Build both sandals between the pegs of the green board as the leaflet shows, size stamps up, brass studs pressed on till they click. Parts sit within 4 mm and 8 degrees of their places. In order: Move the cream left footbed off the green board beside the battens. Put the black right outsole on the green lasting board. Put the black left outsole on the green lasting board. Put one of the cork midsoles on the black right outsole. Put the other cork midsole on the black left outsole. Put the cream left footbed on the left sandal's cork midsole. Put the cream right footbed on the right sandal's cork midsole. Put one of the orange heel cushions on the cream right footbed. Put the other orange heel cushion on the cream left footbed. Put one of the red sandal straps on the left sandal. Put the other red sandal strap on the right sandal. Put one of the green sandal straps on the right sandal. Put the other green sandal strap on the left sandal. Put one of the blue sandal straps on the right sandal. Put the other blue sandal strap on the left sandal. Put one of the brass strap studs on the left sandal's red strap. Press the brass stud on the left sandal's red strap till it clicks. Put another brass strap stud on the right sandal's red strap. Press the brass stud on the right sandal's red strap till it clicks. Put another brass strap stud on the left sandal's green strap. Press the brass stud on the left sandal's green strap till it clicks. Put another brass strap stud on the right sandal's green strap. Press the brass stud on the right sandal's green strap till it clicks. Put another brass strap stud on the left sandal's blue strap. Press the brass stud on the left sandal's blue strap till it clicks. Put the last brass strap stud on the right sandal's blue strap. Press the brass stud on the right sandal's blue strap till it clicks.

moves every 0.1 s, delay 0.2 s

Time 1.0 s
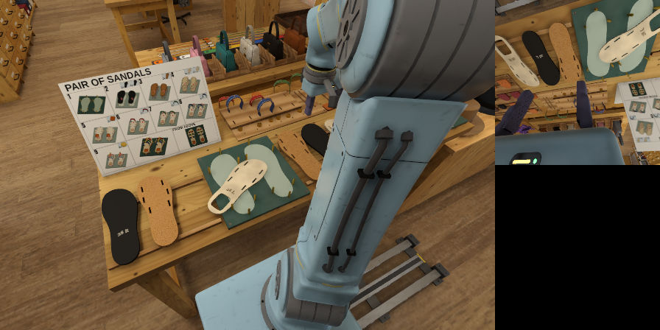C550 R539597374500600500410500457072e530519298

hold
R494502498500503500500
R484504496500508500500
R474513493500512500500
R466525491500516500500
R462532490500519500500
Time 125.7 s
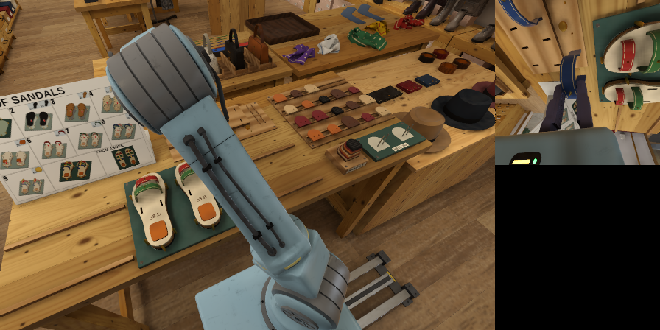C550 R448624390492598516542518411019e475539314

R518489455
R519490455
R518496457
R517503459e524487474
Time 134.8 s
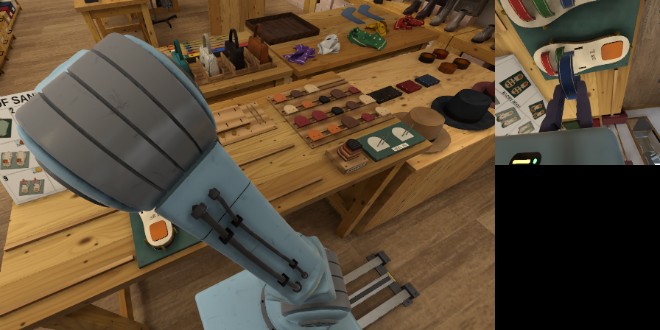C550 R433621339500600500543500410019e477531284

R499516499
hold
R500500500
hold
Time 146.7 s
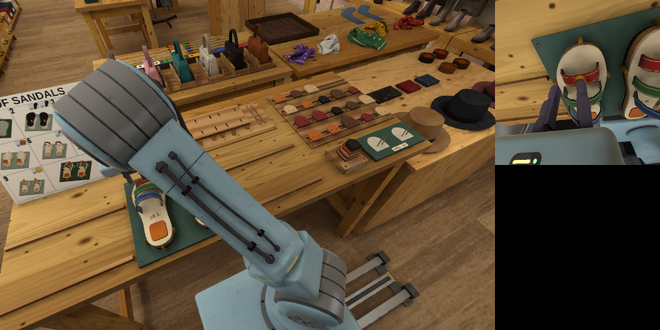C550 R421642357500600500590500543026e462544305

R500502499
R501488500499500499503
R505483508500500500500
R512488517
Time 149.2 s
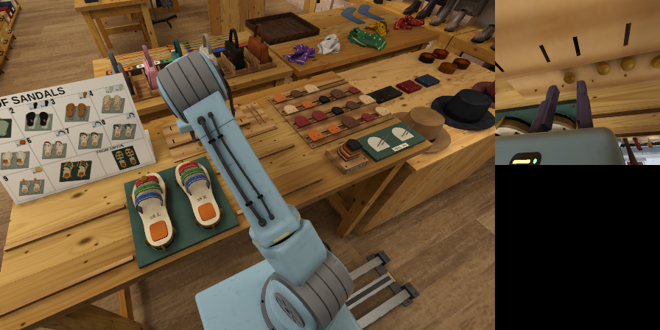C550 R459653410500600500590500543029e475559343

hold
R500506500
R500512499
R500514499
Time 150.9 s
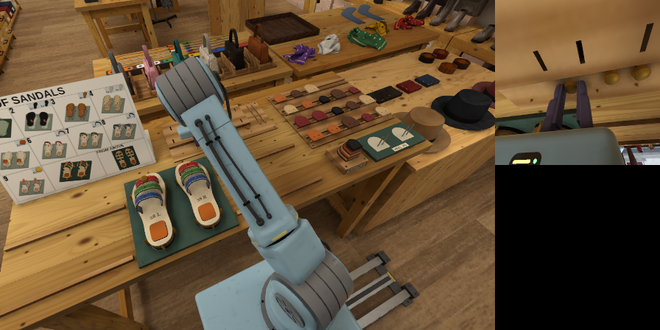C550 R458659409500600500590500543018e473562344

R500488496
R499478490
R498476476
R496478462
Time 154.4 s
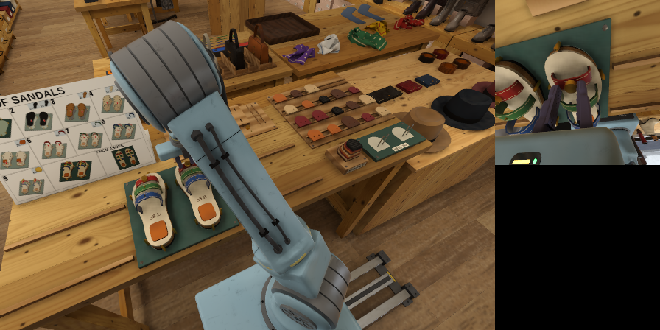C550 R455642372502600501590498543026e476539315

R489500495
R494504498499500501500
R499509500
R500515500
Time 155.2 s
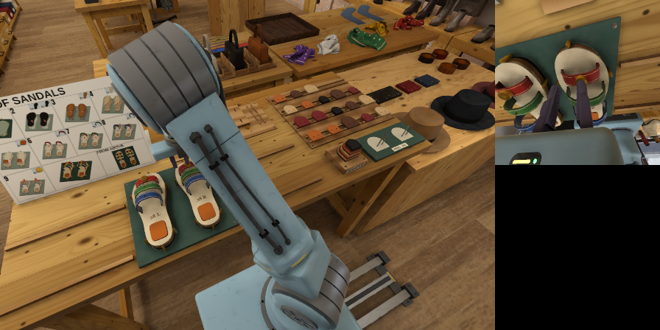C550 R451642371500600501590500543026e475538314

R500502499
R501488501
R504484508500500500500
R508488517
R511503530
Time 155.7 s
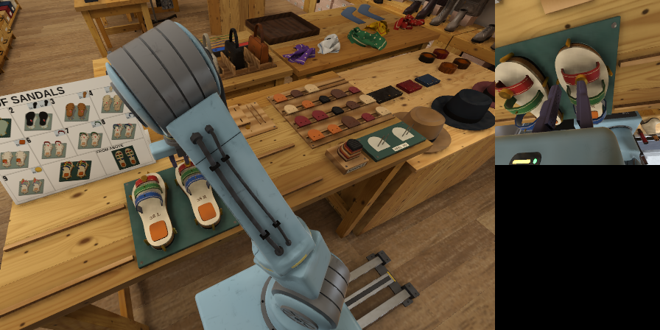C550 R451639371500600500590500543026e476537312

R515512539
R518516543
R518516542
R518517542
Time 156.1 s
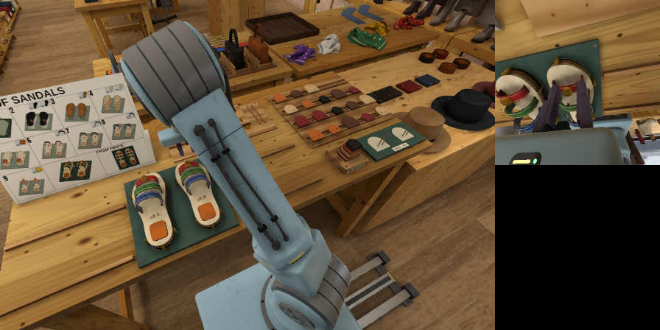C550 R456639383501600500590500543026e477541320

R517516542
R517516542e508523535
R517516541
R514513533
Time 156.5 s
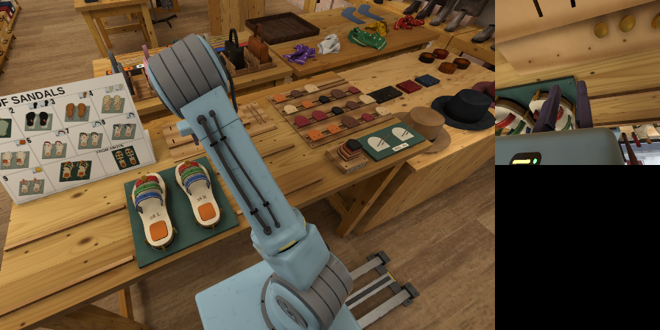C550 R464646401500600500590500543026e477550335

R509509523
R504504512
R501502504
R500500500
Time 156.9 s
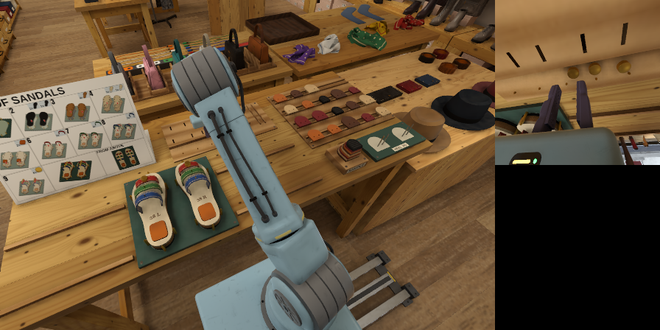C550 R470652416501600500590500543026e480559347

hold
hold
R500506499
R500512500
R500514500
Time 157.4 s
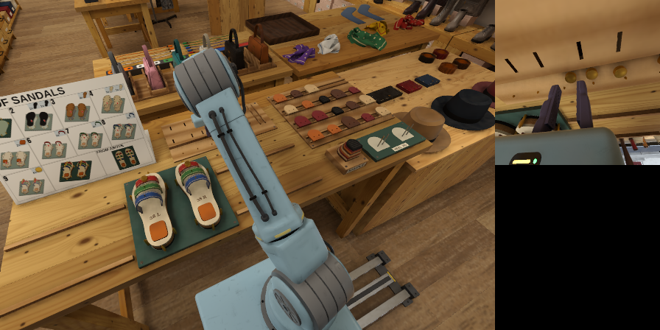C550 R470652417500600500590500543026e481560348

R500512500
R499508499
R499504499
hold
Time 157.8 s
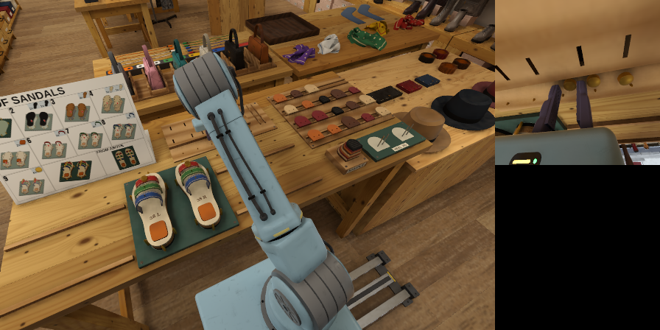C550 R470658417500600500590500543026e480563349

R500500500
R500500500500500500474
R500500500
hold
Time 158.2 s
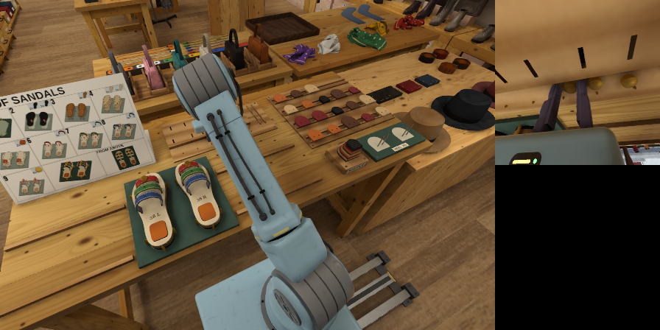C550 R470659417500600500590500543026e479563349

hold
hold
hold
R499498499
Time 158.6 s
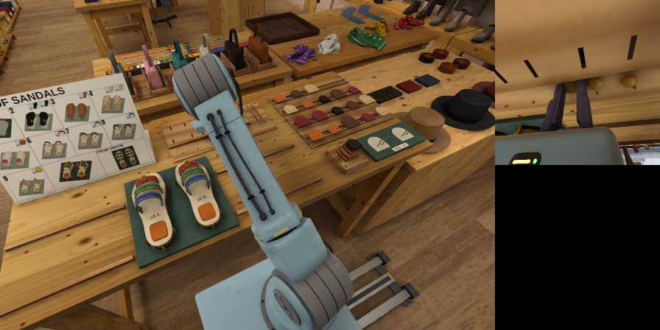C550 R470659417500600500590500543018e479563349

R497488495
R492478488
R484478473
R476483461
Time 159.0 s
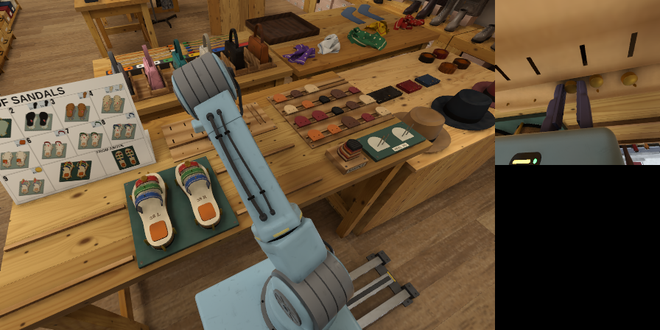C550 R470657416500600500590500543018e479562348

R472487455
R473488455
R473488455
R472488454
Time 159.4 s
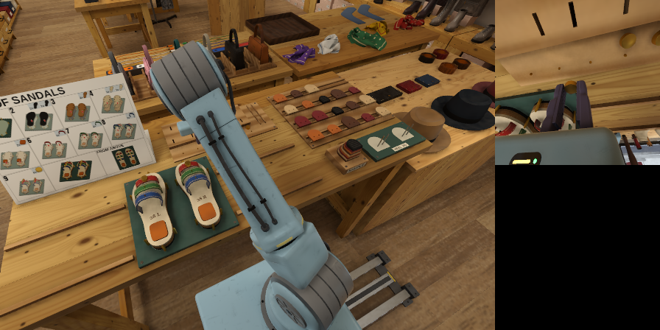C550 R460649401500600500590499543018e475552335

R472489455e497484468
R473489455
R473488455
R472488455
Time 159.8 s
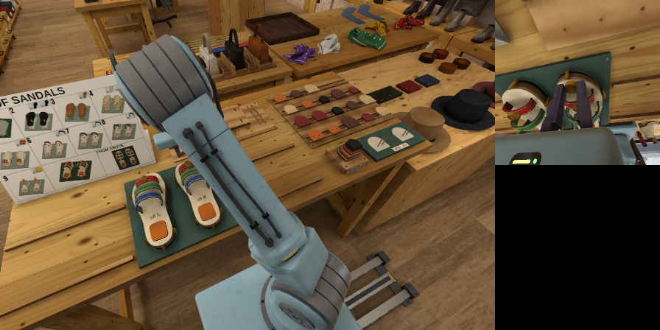C550 R448643381500600500590500543018e472544320

R472489454
R474489456
R479491464
R484493474
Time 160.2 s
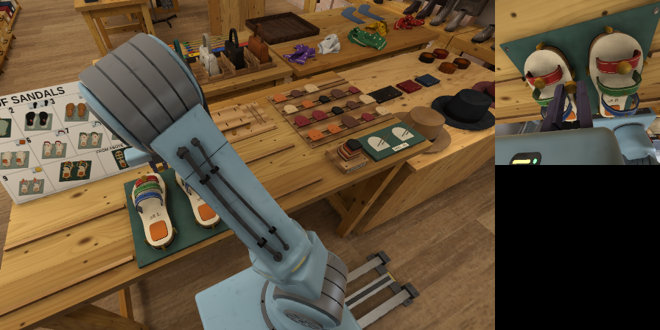C550 R435638360500600500590500543018e471538305

R491496486
hold
hold
hold
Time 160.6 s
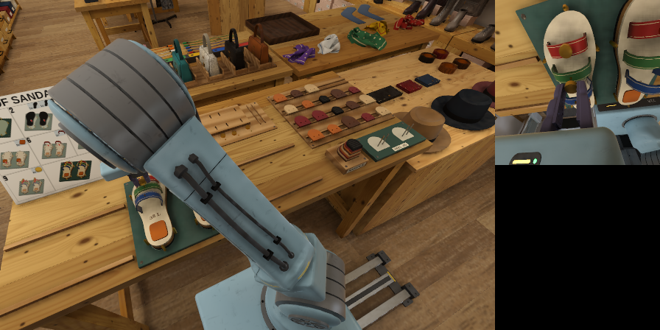C550 R428635349500600500590499543018e470536298

hold
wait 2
R500505500498500499500
R500509500496500499500
R500510500496499499500
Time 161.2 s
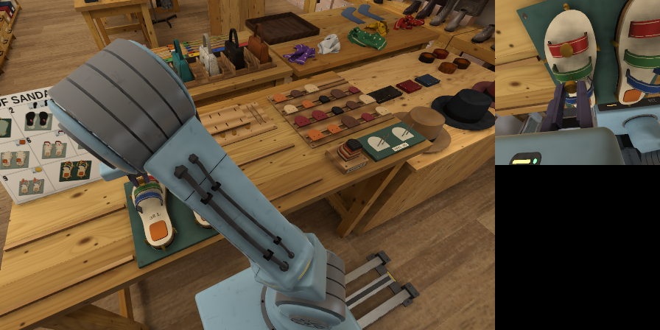C550 R428635349500600500590500543018e470536298

R500508499
R500506500500500500500
R500505500
R500503500
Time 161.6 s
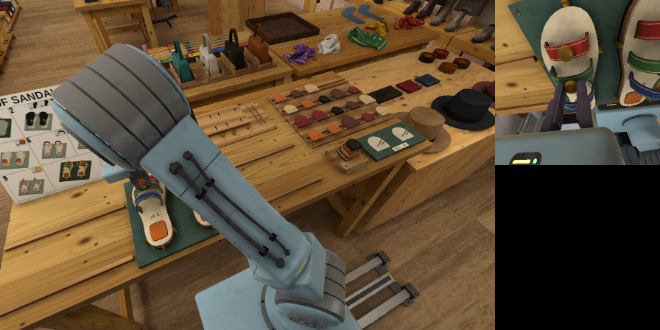C550 R428639348502600496590501544018e468539300

hold
hold
hold
R500502500500500499510
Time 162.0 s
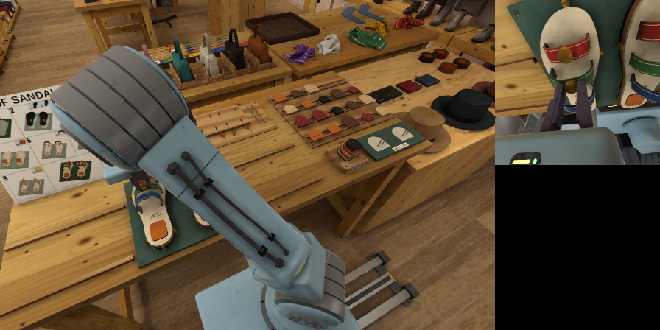C550 R428640349501600496590501544018e468539301

R500502500500500499508
R500502500500500500500
hold
R501496500
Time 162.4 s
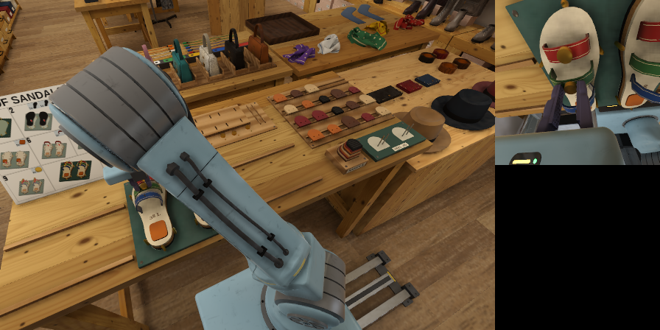C550 R428640349502600496590500544026e467539300

R501489500
R498488499501500500500
R490494496503500501500
R488500495504500501500
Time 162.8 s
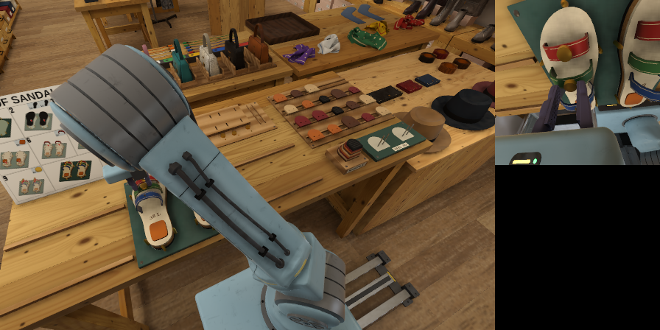C550 R428638349502600496590500544026e469538300

R494504497
R500509500
R500515500
R500518500
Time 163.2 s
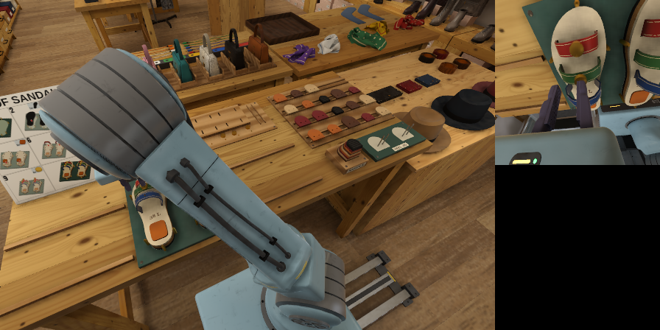C550 R425637347501600500590499544026e468538297

hold
hold
R500502500
R501489501499500500503
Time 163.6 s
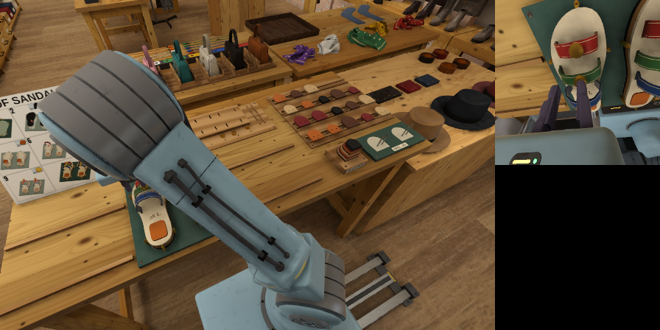C550 R424638348500600501590500544026e467539298

R506483508500500501503
R514486518500500501503
R521500530
R527508539
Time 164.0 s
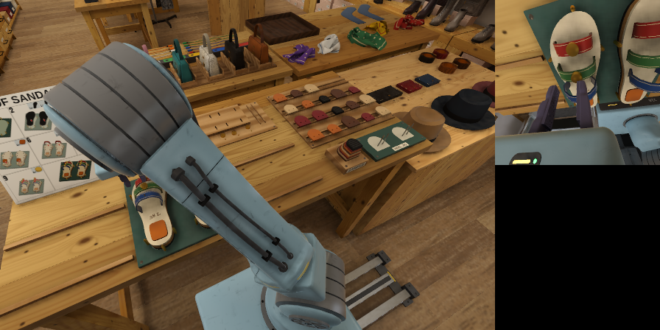C550 R427633350500600500590500544029e469537297

R530511542
R530512542e504507531
R530512542e505508532
R530512542e505510531
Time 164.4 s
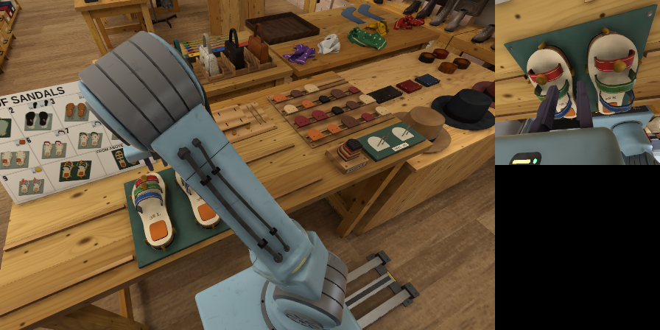C550 R439636366500600500590500544029e472538307

R530512541e506512531
R530512541e506513531
R531512542e507514532
R530512542e509516533
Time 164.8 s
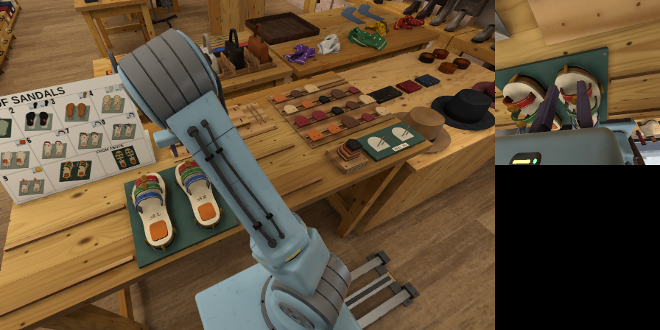C550 R452642384500600500590500544029e474543321

R530512541
R530512542
R530512542
R529512540
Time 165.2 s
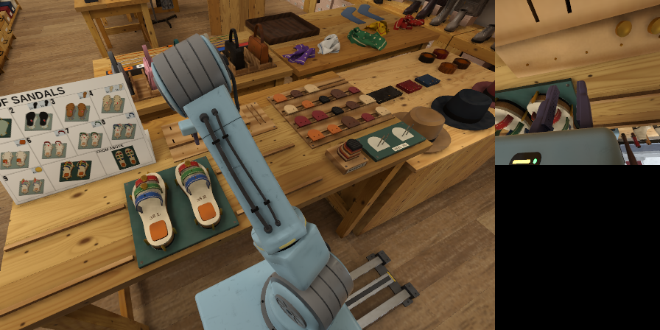C550 R466647403500600500590500544029e478550335

R524510534
R518507525
R509503512
hold
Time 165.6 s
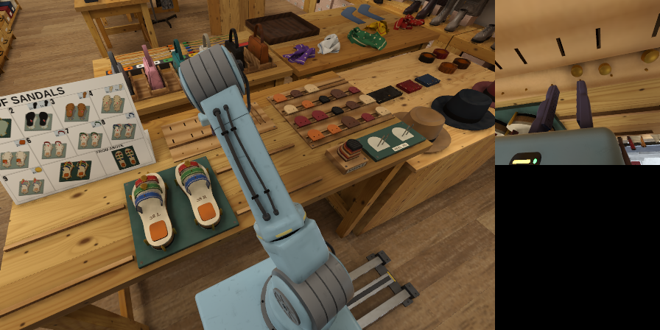C550 R477652419500600500590500544029e483559348

R500500500
hold
R500500500500501500500
hold
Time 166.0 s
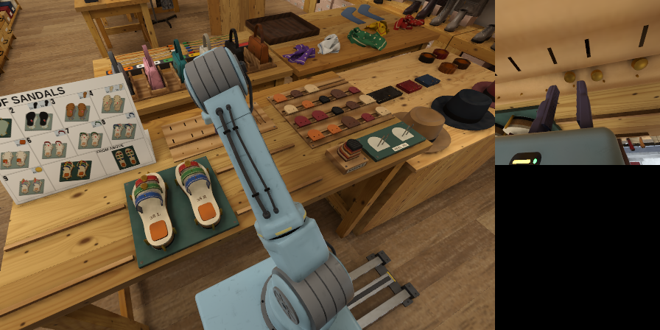C550 R479652421500600500590500544029e484561351

hold
hold
R500507500
R500513500
R500514500
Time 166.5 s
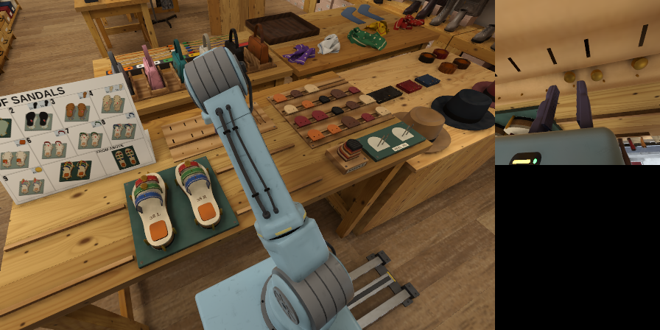C550 R479652421500600500590500543029e484561351

R500512500
R499508499
R497504499
hold
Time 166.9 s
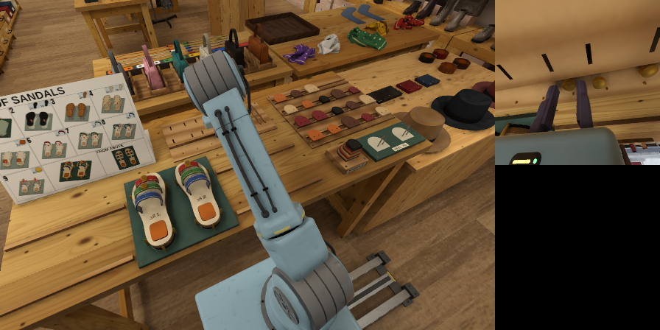C550 R479658421500600500590500543029e483563352

hold
R500500500500500500471
hold
hold
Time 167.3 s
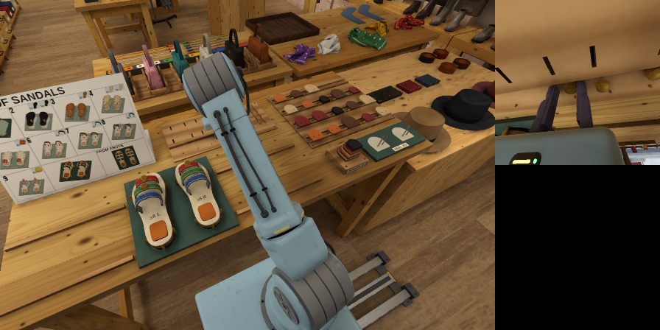C550 R478659421500600500590500543029e483564352

hold
hold
hold
R500498499
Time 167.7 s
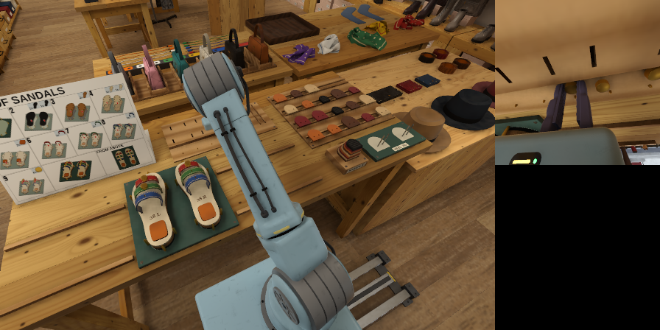C550 R478659421500600500590500543018e483564352

R499488495
R497478489
R492478475
R488482463e497471471
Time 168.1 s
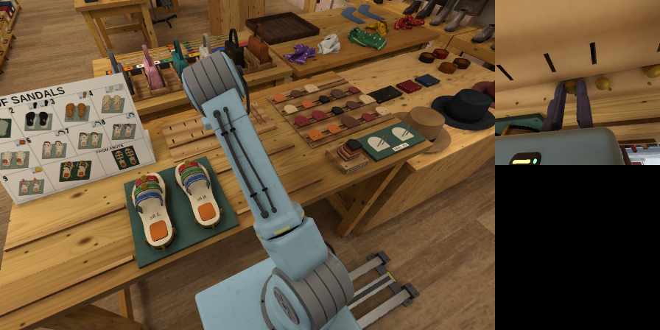C550 R478657420500600500590500543017e483562351

R485484456e497470467
R486485454
R486486454
R486486455
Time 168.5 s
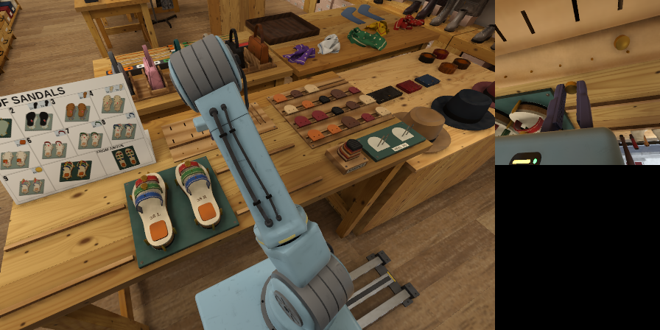C550 R474649408500600500590500543017e482550339

R485486456
R485486455
R486486455
R487487457
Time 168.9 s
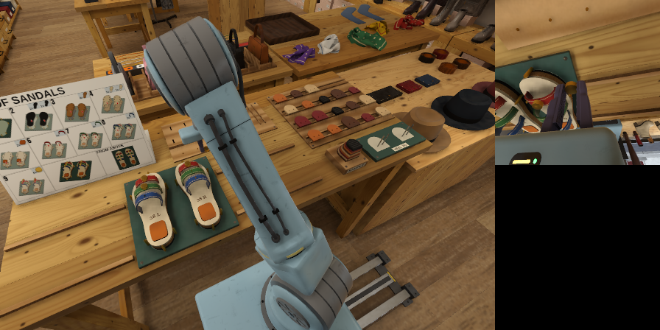C550 R467642385500600500590500543017e481540323

R489489465
R491492474
R496496487
R499499496
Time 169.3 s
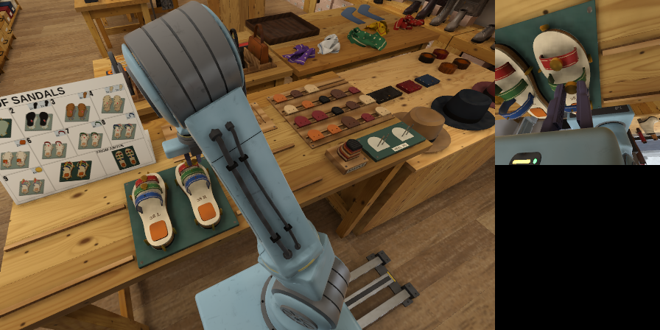C550 R461636367500600500590500543017e483532309

hold
hold
hold
hold
hold
